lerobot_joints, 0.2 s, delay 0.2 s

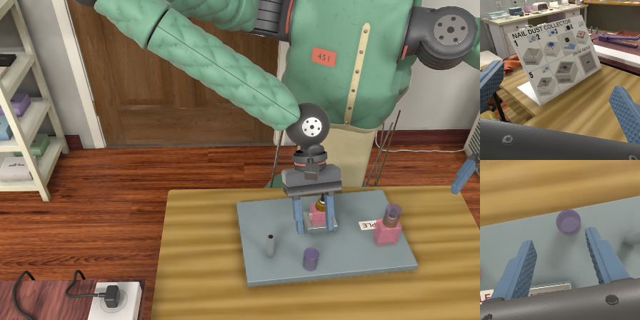R joints 121 25 -121 129 -116 52 88, 630 53 108, 47 26 -84, 47 -88 -1, 52. L joints 47 89 -41 143 18 -32 -121, 638 329 302, 92 -38 -7, -39 -88 -28, 110. Torso joints 465. Camera 1243 115 841, -69 -25 -68, -34 94 -1
{"right_j1.pos": 120.6, "right_j2.pos": 25.4, "right_j3.pos": -121.0, "right_j4.pos": 129.4, "right_j5.pos": -116.0, "right_j6.pos": 51.7, "right_j7.pos": 87.6, "right_grip.pos": 47, "left_j1.pos": 46.8, "left_j2.pos": 89.2, "left_j3.pos": -40.8, "left_j4.pos": 142.7, "left_j5.pos": 18.4, "left_j6.pos": -31.8, "left_j7.pos": -120.9, "left_grip.pos": 100, "t1.pos": 465.0}

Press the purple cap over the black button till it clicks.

{"right_j1.pos": 118.9, "right_j2.pos": 22.2, "right_j3.pos": -122.0, "right_j4.pos": 124.8, "right_j5.pos": -111.7, "right_j6.pos": 54.3, "right_j7.pos": 90.1, "right_grip.pos": 47, "left_j1.pos": 46.8, "left_j2.pos": 89.3, "left_j3.pos": -40.8, "left_j4.pos": 142.8, "left_j5.pos": 18.3, "left_j6.pos": -31.8, "left_j7.pos": -120.8, "left_grip.pos": 100, "t1.pos": 465.5}
